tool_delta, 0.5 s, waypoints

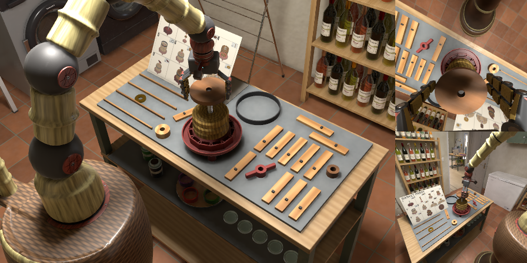R -43 1052 1219, 1 100 7, -98 0 20, 125. Base. Camera 1315, -5 71 71, 100 7 0

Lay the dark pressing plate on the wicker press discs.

R502501535500500500490 B500500500
